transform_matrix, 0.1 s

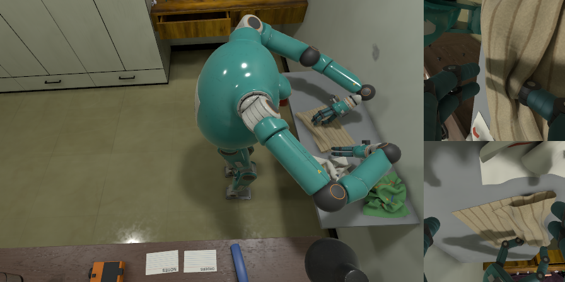R 447 -234 903, -1 53 -85, -100 0 1, 119, tips 0 -69 145, 12 68 147, -12 67 147. L 360 -56 875, -73 -18 -66, 64 14 -76, 30, tips 0 24 145, 12 -23 147, -12 -23 146. Base. Camera -124 -741 1840, -3 53 -85, 100 -2 -5
right matrix: -0.003 -1.000 -0.006 0.447 -0.849 -0.001 0.528 -0.234 -0.528 0.007 -0.849 0.903; gripper: 0.119; thumb: 0.000 -0.069 0.145; index: 0.012 0.068 0.147; middle: -0.012 0.067 0.147
left matrix: -0.225 0.641 -0.734 0.360 0.974 0.135 -0.180 -0.056 -0.016 -0.755 -0.655 0.875; gripper: 0.030; thumb: 0.000 0.024 0.145; index: 0.012 -0.023 0.147; middle: -0.012 -0.023 0.146
base: 0.000 0.000 0.000

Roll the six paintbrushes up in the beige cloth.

right matrix: -0.003 -1.000 -0.007 0.447 -0.849 -0.001 0.528 -0.234 -0.528 0.007 -0.849 0.903; index: 0.012 0.067 0.147; middle: -0.012 0.067 0.146
left gripper: 0.031; thumb: 0.000 0.024 0.146; index: 0.012 -0.024 0.147; middle: -0.012 -0.024 0.146
